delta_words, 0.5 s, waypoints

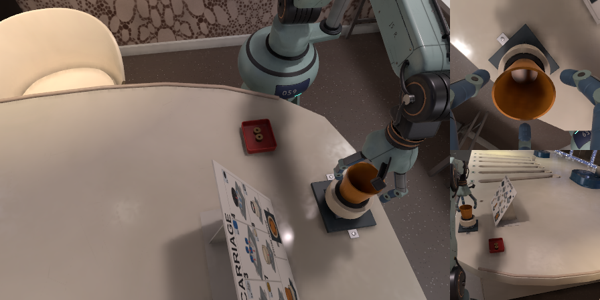R 317 560 290, 1 100 -1, -46 1 89, 98, tips 0 -57 147, 49 28 146, -49 28 147. Base. Camera 723, 0 84 54, 100 -1 0

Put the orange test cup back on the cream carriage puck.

R right 17 up 65 away 38 ccw 9 open 44t500476500i522513500m478513500 B500500500
